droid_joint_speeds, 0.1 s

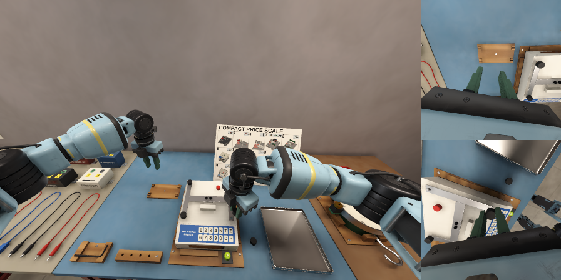R joints 86 26 -83 109 -101 95 -42, 390 -75 137, -1 0 -100, -84 -55 1, 20. L joints 96 37 -85 74 86 -92 22, 559 265 177, -1 0 -100, -26 -97 0, 36. Torso joints 507. Base. Camera 116 3 602, 84 3 -55, 3 -100 0

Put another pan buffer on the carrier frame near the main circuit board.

[-0.08, -0.03, -0.07, -0.08, -0.11, -0.09, 0.02, 1.00, 0.00, 0.00, 0.00, 0.00, 0.00, 0.00, 0.00, 0.67, 0.000, 0.000, 0.000, 0.00]
